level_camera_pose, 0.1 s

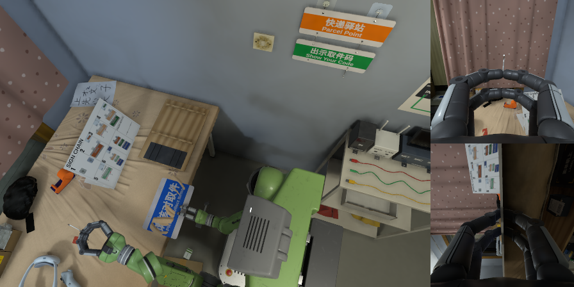R -285 1414 274, -95 0 31, 0 100 0, 0, tips 18 -6 146, 18 7 146, -18 7 145, -18 -6 146. L -501 879 106, -89 -19 42, 43 0 90, 0, tips 18 7 130, 18 -6 131, -18 -6 129, -18 6 130. Base. Camera 1416, -6 90 43, 100 7 0
R429853319405500531500600500000t500500500i500500500m500500500r500500500 L375720277411481542543500590000t500500500i500500500m500500500r500500500 B500500500

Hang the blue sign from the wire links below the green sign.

Rt500526483i500463474m500465476r500535475 Lt500495497i500507496m500506497r500494497
